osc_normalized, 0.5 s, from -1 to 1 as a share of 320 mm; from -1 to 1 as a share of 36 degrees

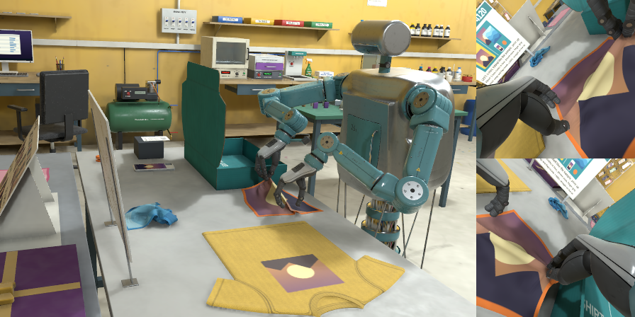R 480 -56 62, 0 0 -100, 100 3 0, 0, tips 15 39 124, 22 50 125, 5 50 124. L 481 132 36, 0 0 -100, -99 13 0, 40, tips 14 -19 125, 21 -74 126, 4 -74 125. Base. Camera 1169 1385 568, -36 -89 -27, -93 36 5

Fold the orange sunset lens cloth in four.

[0.000, 0.000, 0.000, 0.000, 0.000, 0.000, 1.00, 0.000, 0.000, 0.000, 0.000, 0.000, 0.000, 0.000, 0.000, 0.000, -0.007, -0.005, -0.058, 0.000, 0.000, 0.000, 0.17, 0.000, 0.000, 0.000, 0.000, 0.000, 0.000, 0.000, 0.000, 0.000, 0.000, 0.000, 0.000]
